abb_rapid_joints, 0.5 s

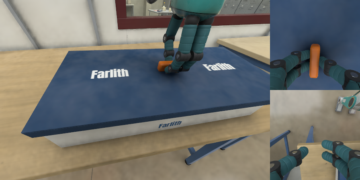R joints 66 122 -73 132 103 -66 -75, 259 -440 167, 0 1 -100, -17 98 1, 24, tips 0 -21 145, 12 20 147, -12 20 146. L joints 92 17 -71 88 -99 95 98, 398 -84 134, 5 5 -100, 98 17 5, 9, tips 0 13 145, 12 -14 147, -12 -14 146. Torso joints 482. Base. Head 0 43. Camera 191 0 242, 73 0 -68, 0 -100 0
T_ROB_R: MoveAbsJ [66.4,122.0,-73.0,131.6,103.0,-66.2,-74.7], vmax, fine, tool0;
T_ROB_R: g_MoveTo 23.6;
T_ROB_R: Set_thumb [0.0,-20.8,145.5];
T_ROB_R: Set_index [11.5,20.0,146.7];
T_ROB_R: Set_middle [-11.5,19.7,146.3];
T_ROB_L: MoveAbsJ [92.3,16.8,-70.6,87.6,-99.1,94.9,98.0], vmax, fine, tool0;
T_ROB_L: g_MoveTo 9.4;
T_ROB_L: Set_thumb [0.0,12.8,145.2];
T_ROB_L: Set_index [11.5,-13.6,147.1];
T_ROB_L: Set_middle [-11.5,-13.8,146.4];
Set_torso [481.8];
Set_base [0.0,0.0,0.0];
Set_head [0.0,43.0];

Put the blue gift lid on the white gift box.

T_ROB_R: g_MoveTo 23.7;
T_ROB_R: Set_thumb [0.0,-21.2,145.6];
T_ROB_R: Set_index [11.5,19.9,147.0];
T_ROB_R: Set_middle [-11.5,20.0,146.6];
T_ROB_L: MoveAbsJ [90.9,17.9,-71.8,87.3,-100.1,93.9,96.4], vmax, fine, tool0;
T_ROB_L: g_MoveTo 0.0;
T_ROB_L: Set_thumb [0.0,-16.4,128.6];
T_ROB_L: Set_index [11.5,12.2,134.1];
T_ROB_L: Set_middle [-11.5,11.1,133.5];
Set_base [0.2,0.0,0.0];
